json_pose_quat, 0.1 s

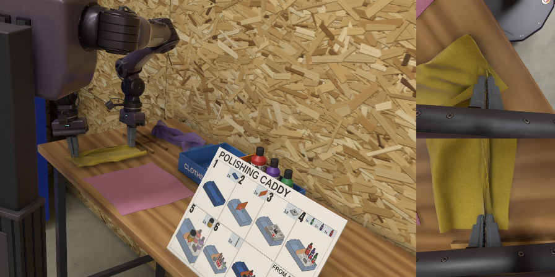R 484 -56 22, -17 -9 -98, 54 82 -17, 2. L 310 68 22, -3 -19 -98, -32 93 -17, 3. Base. Camera -1156 -914 846, 87 30 -39, 36 -93 8
{"right": {"position": [0.484, -0.056, 0.022], "rotation": [0.067, -0.289, -0.952, 0.067], "gripper": 0.002}, "left": {"position": [0.310, 0.068, 0.022], "rotation": [0.029, 0.160, -0.982, 0.093], "gripper": 0.003}, "base": [0.000, 0.000, 0.000]}

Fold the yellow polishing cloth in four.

{"right": {"position": [0.484, -0.055, 0.022], "rotation": [0.066, -0.290, -0.952, 0.069], "gripper": 0.001}, "left": {"position": [0.309, 0.068, 0.022], "rotation": [0.029, 0.160, -0.982, 0.092], "gripper": 0.001}, "base": [0.000, 0.000, -0.001]}
